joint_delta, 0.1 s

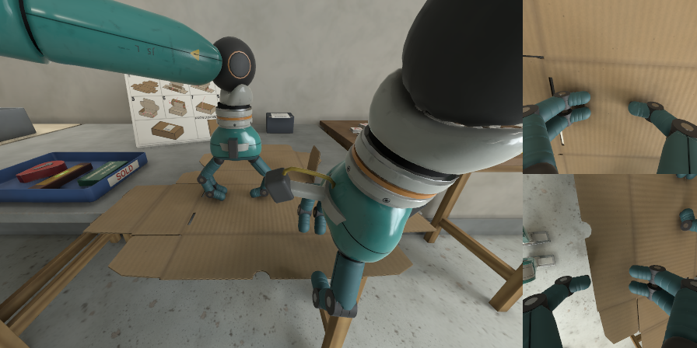R joints 85 51 -86 134 -134 76 -70, 372 -65 18, 34 16 -93, 94 -6 33, 48, tips 0 -33 130, 12 32 131, -12 32 131. L joints 91 33 -77 77 -99 80 -26, 529 47 2, 1 1 -100, 1 -100 -1, 47, tips 0 32 130, 12 -32 131, -12 -32 130. Torso joints 447. Base. Head 0 26. Camera 194 0 219, 90 0 -44, 0 -100 0

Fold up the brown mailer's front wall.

R490493490458486472468500t500500499i500500500m500500500 L487496495490493481492501t500501502i500502502m500501504 T499 E499500
